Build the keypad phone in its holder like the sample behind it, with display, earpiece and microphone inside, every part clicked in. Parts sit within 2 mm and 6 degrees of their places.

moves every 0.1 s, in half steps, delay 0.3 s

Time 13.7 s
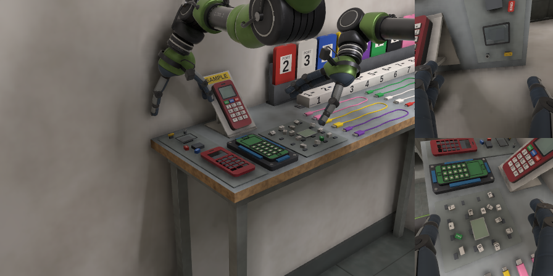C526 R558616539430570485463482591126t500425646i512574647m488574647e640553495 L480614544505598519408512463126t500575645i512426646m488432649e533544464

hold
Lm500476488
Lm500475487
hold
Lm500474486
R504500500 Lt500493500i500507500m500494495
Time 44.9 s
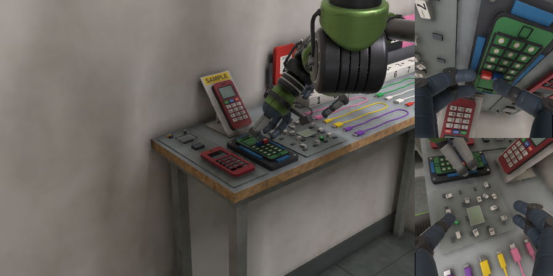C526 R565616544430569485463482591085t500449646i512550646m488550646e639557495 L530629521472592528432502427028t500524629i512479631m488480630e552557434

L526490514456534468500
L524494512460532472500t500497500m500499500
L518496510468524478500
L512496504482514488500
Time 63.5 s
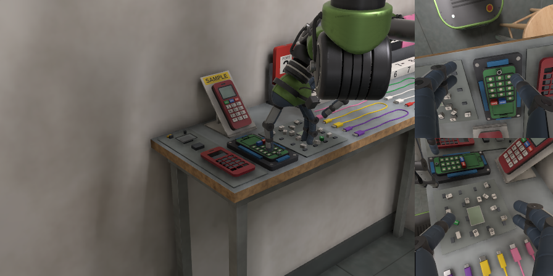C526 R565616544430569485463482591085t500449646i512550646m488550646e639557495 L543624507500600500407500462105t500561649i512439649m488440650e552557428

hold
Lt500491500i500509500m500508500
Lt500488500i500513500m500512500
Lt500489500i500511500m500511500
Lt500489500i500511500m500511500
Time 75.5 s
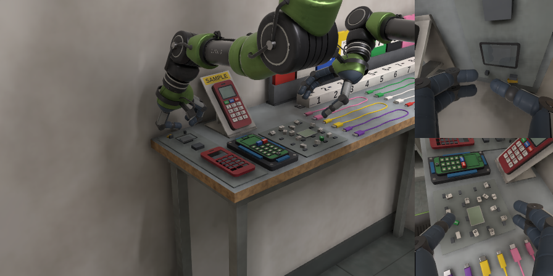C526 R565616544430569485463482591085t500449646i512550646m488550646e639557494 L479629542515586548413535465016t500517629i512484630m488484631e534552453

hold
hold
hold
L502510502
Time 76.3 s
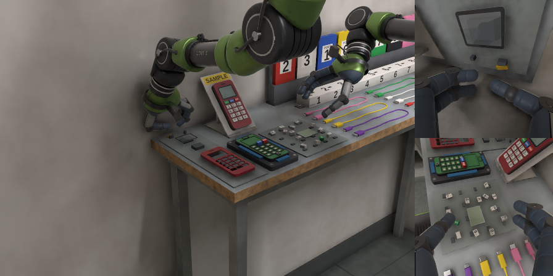C526 R565616544430569485463482591085t500449646i512550646m488550646e639557494 L473631545515584553414537466016t500517629i512484630m488484631e530550457

L510502496
L512500494
L512500494
hold
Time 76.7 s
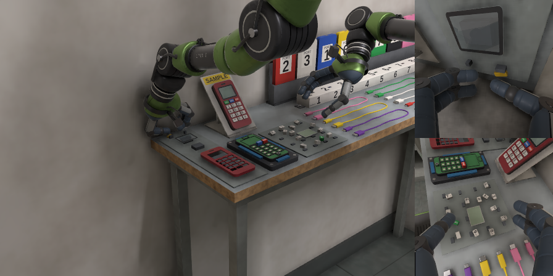C526 R565616544430569485463482591085t500449646i512550646m488550646e639557494 L474634546516584553414537466016t500517629i512484630m488484631e529549458

L506498496
L504492496
L500484496500496504500
L494478486492482520500t500498499
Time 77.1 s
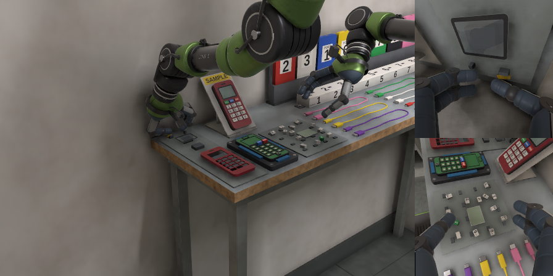C526 R565616544430569485463482591085t500449646i512550646m488550646e640557494 L475634546515584553413537466017t500518630i512484630m488484631e530550457

L490474478484468540500
L486480472480462548500
L486488476482466544500
L490496484488476528500
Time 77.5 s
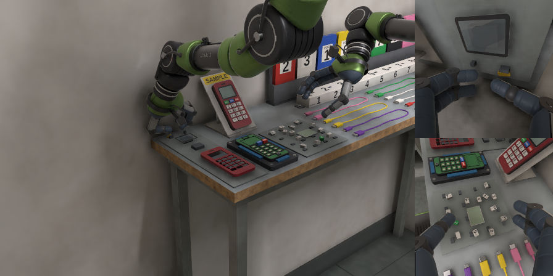C526 R565616544430569485463482591085t500449646i512550646m488550646e640557494 L474632545511585552413534463016t500517630i512484630m488484631e531550456

L494498492494488514500
hold
hold
hold
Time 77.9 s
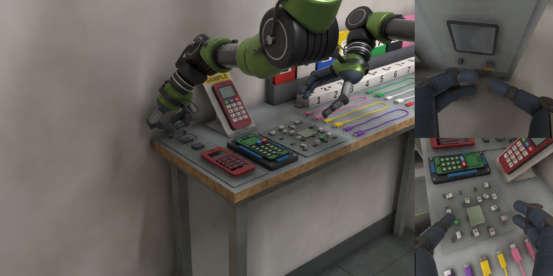C526 R565616544430569485463482591085t500449646i512550646m488550646e639557494 L472630541480589542418507444016t500517629i512484630m488484631e537552455

hold
hold
L506504512508518480500
L510508524518534460500
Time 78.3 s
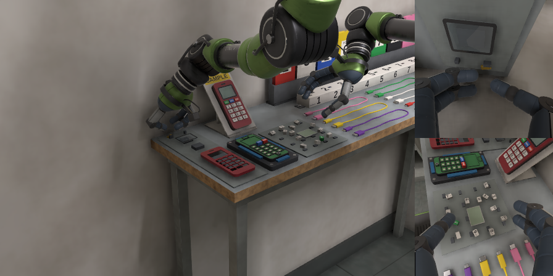C526 R565616544430569485463482591085t500449646i512550646m488550646e639557494 L471630540477589540419505442016t500517629i512484630m488484631e537552456

L508510528522540452500
L506512522520534458500
L502512512512522472500
L502512504
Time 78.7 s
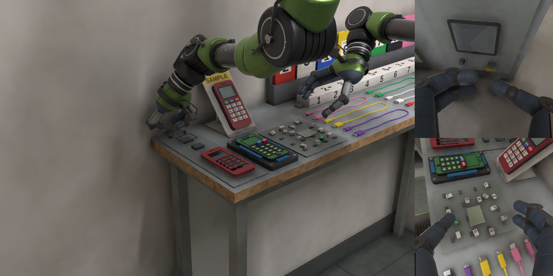C526 R565616544430569485463482591085t500449646i512550646m488550646e639557494 L472631543490589545415516450016t500517629i512484630m488484631e535551456

L506508498502504496500
L510502496
L514500492
L512498492
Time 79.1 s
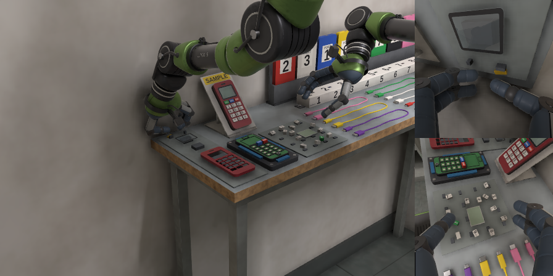C526 R565616544430570485463482591085t500449646i512550646m488550646e639557494 L473633546515584552414537466016t500517629i512484630m488484631e529549458

hold
hold
hold
L504500498
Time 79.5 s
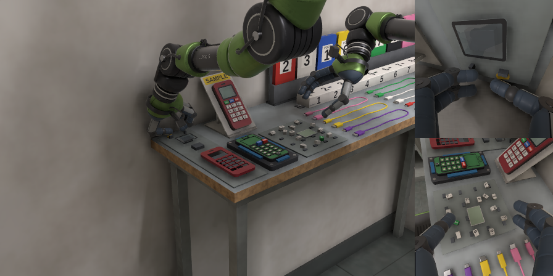C526 R565616544430569485463482591085t500449646i512550646m488550646e640557494 L475634545515584553413537466016t500517629i512484630m488484631e530550457

L506498496
L506498496
L504498496
hold
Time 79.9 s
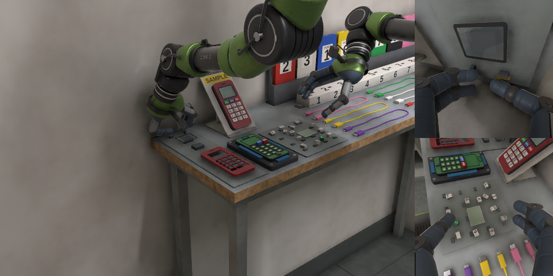C526 R565616544430569485463482591085t500449646i512550646m488550646e639557494 L475634545515584553413537466016t500517629i512484630m488484631e531550456

hold
hold
L502498498t500501500
L500492500
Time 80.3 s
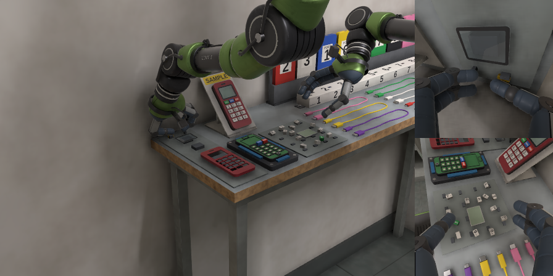C526 R565616544430569485463482591085t500449646i512550646m488550646e639557494 L476634545515584553413537466015t500517629i512484630m488484631e531550456

L498484500500498502500
L496478496496488510500
L494478490488476520500
L490482482480462532500
L486488478476454540500t500499500
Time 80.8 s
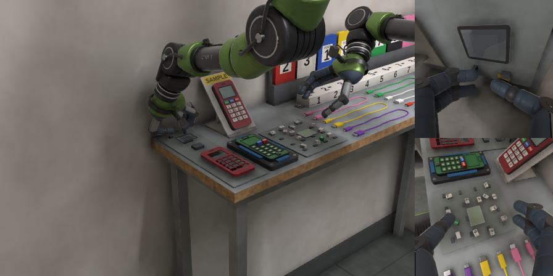C526 R565616544430569485463482591085t500449646i512550646m488550646e639557494 L476632545514584553413536465016t500518629i512484630m488484631e532551455

L486494478478458536500
L488496484484468528500
L492498490490480516500
hold
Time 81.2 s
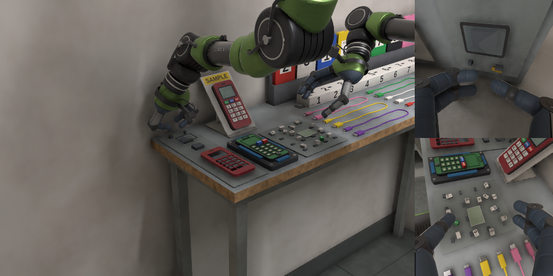C526 R565616544430569485463482591085t500449646i512550646m488550646e639557494 L473630541487590542419515443016t500517629i512484630m488484631e536551457

hold
hold
hold
hold
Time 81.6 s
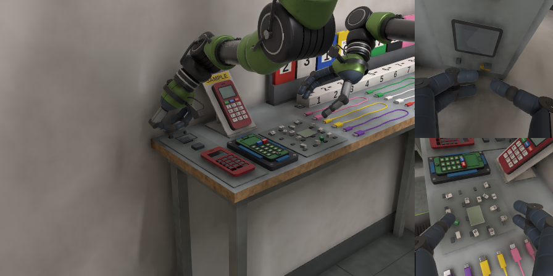C526 R565616544430569485463482591085t500449646i512550646m488550646e639557494 L472630540474590535425504434015t500517629i512484630m488484631e536550459

hold
L500510500496508498500
L500522502492516496500
L498526504492516496500
L500522504494510496500
L500512502
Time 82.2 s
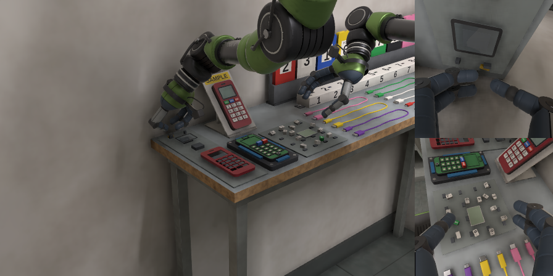C526 R565616544430569485463482591085t500449646i512550646m488550646e639557494 L472630540475590534424504435015t500517629i512484630m488484631e536550459

L502508500
hold
hold
L500502498
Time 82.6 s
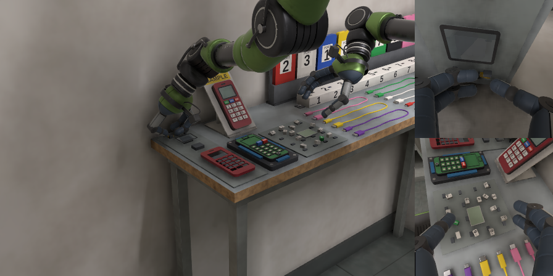C526 R565616544430569485463482591085t500449646i512550646m488550646e639557494 L471635541479592532420503440015t500517629i512484630m488484631e534549462

Li500500501
Lt500495500i500504501m500505500
hold
Lt500495500i500505500m500505500
Lt500495500i500506499m500505500
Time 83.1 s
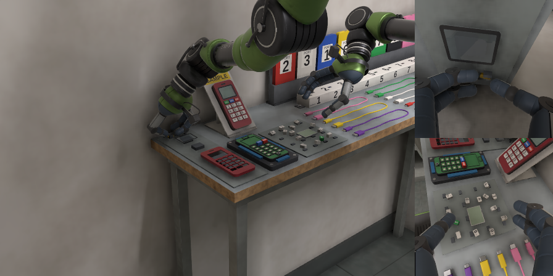C526 R565616544430569485463482591085t500449646i512550646m488550646e639557494 L471635541480592532420504440015t500517629i512484630m488484631e533548463

Lt500495500m500505500
Lt500497500i500502500m500505500
Lt500499499i500501499m500500499
Lt500499499i500502499
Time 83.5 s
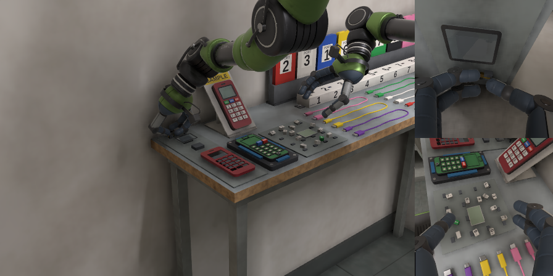C526 R565616544430569485463482591085t500449646i512550646m488550646e639557494 L471635541480592532420504440004t500510630i512488631m488491631e533548463

Lm500499500
L502502498
L500498498
L500492500
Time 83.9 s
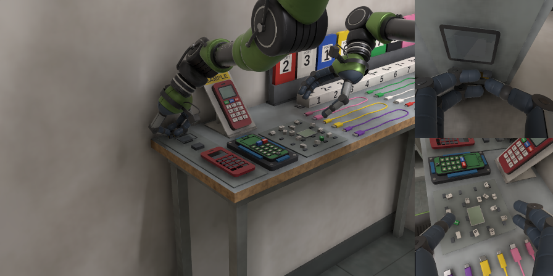C526 R565616544430569485463482591085t500449646i512550646m488550646e639557495 L471635541480592532420503440003t500510630i512487631m488492630e533548463

L500484498
L502476498t500499499
L504476496i500501500
L504484496t500497500i500503500m500503500
Lt500496501i500505500m500504500
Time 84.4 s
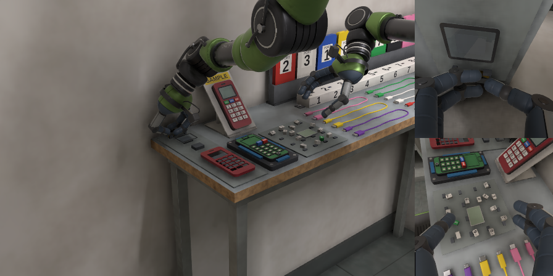C526 R565616544430569485463482591085t500449646i512550646m488550646e639557494 L471634541480592532420503440002t500509629i512488630m488492630e534549462

Lt500497501i500505500
Li500505500
Lt500499499i500501499
Lt500498499m500502499
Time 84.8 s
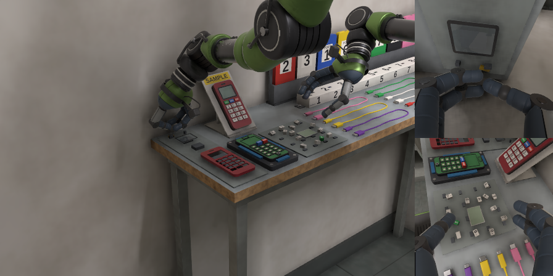C526 R565616544430569485463482591085t500449646i512550646m488550646e639557494 L472631540479592532420503440000t500506629i512492631m488495631e535549461

hold
hold
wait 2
Li500501500
hold
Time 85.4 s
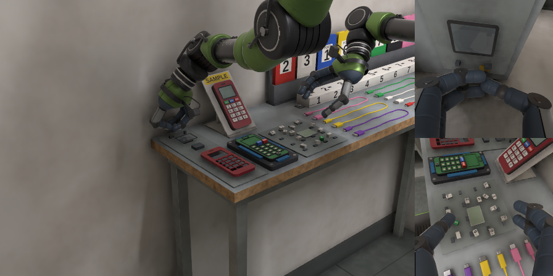C526 R565616544430569485463482591085t500449646i512550646m488550646e639557494 L471631541479592532420503440000t500505629i512494630m488495631e535549461

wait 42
L500500500486502494500t500500499i500499500m500501499
L500500502474502488500t500504500i500497500m500497500
L498498504468502486500t500509500i500493500m500492500
L500498502470502486500t500511500i500492500m500490500
L500498500480502492500m500492500
Lt500504500
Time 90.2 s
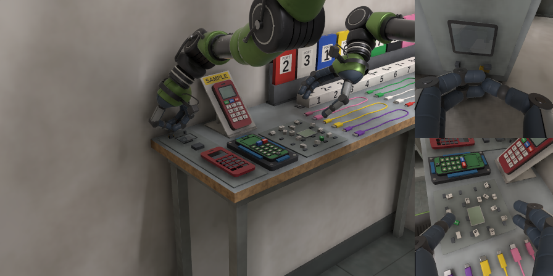C526 R565616543430569485463482591085t500449646i512550646m488550646e639557494 L471631541484596524420501440000t500507629i512492630m488494630e533548464

hold
hold
hold
L500508500500504498500
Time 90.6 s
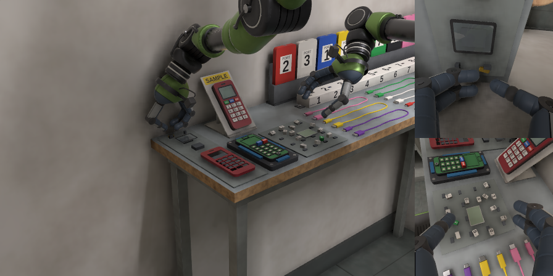C526 R565616544430569485463482591085t500449646i512550646m488550646e640557494 L471631541488598513419498441014t500516629i512485630m488485631e529542473

L502518500500506498500
L502522500
L502518498500504500500
L500510498
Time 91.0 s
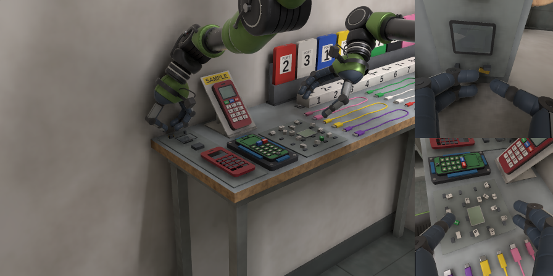C526 R565616544430569485463482591085t500449646i512550646m488550646e640557494 L471633541489599513418499443014t500516629i512485630m488485631e528542474

L500506498
hold
Li500499501
hold
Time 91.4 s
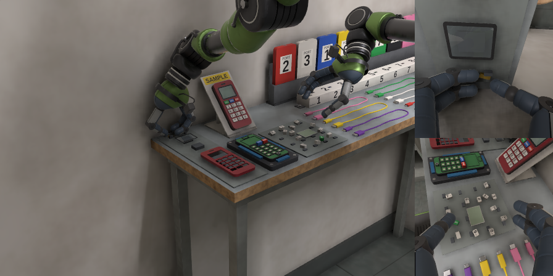C526 R565616544430569485463482591085t500449646i512550646m488550646e640557494 L471635541490599513417499444014t500516629i512485630m488485631e527541475

Lt500496500i500503501m500504500
Lt500495500i500504501m500505500
Lm500505500
Lt500495500i500505500m500505500
Lt500495500i500505500m500505500
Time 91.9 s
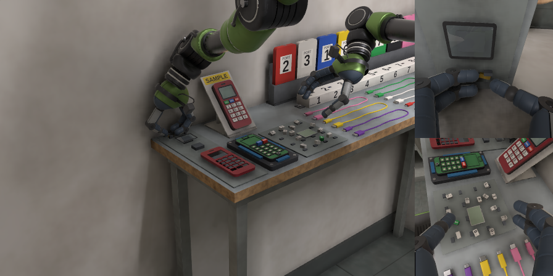C526 R565616544430569485463482591085t500449646i512550646m488550646e639557494 L471635541490599514417499444013t500516629i512485630m488486631e527540475

Lt500495500i500505500m500505500
Lt500499499i500501499m500500499
L502502496t500499498i500500499m500500499
L502498496i500499500
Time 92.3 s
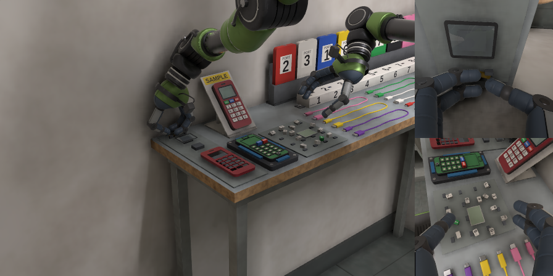C526 R565616544430569485463482591085t500449646i512550646m488550646e639557494 L471635541490599514417499444002t500510630i512488631m488493631e527540475

L502494496t500498500i500501501m500502500
L502492496t500498500
L502488498
L502484498
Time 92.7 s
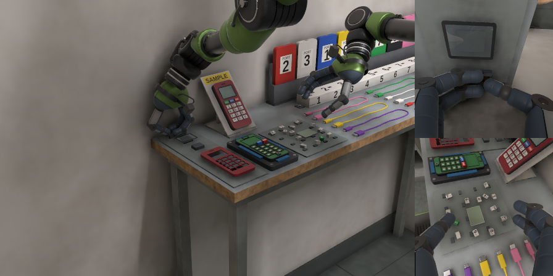C526 R565616544430569485463482591085t500449646i512550646m488550646e639557494 L471635541490599513417499444000t500508628i512490629m488493630e527540475

L500482500t500499500i500501500
L500484498
L500488498m500501500
hold
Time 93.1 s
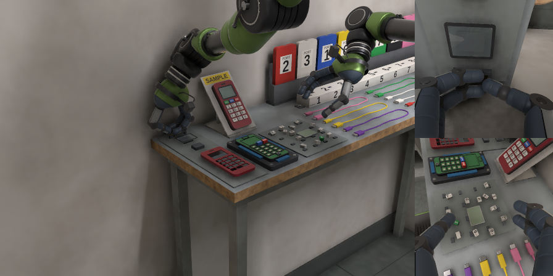C526 R565616544430569485463482591085t500449646i512550646m488550646e640557494 L471633541490599513417499444000t500507628i512491630m488495630e528542474

Lt500499500i500501500
hold
hold
Lt500501500i500499500
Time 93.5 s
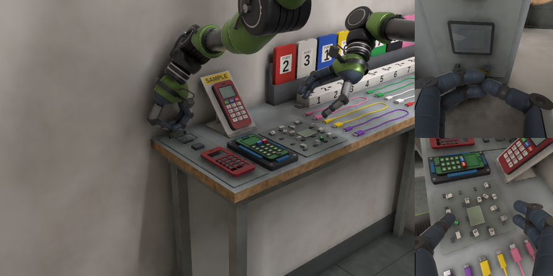C526 R565616544430569485463482591085t500449646i512550646m488550646e640557494 L471632541490599513417499444000t500506628i512492630m488495630e528542473

Lt500505500i500496500m500496500
Lt500509501i500493501m500491501
Lt500509501i500493501m500490501
Lm500493500
Lt500503500
hold
